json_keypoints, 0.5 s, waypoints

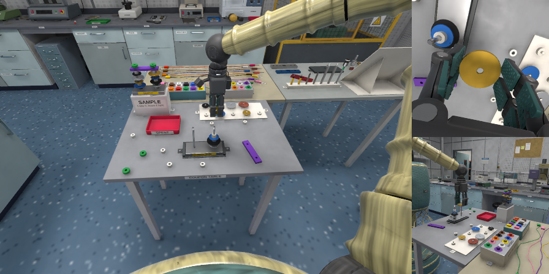R 725 -241 165, 2 0 -100, 97 -24 2, 53. Camera 130 -24 595, 70 -20 -68, -28 -96 0
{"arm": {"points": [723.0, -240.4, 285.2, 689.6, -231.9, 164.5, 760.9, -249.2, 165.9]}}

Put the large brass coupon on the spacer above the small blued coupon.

{"arm": {"points": [653.3, -211.5, 274.7, 623.4, -204.0, 154.5, 685.4, -219.0, 155.0]}}
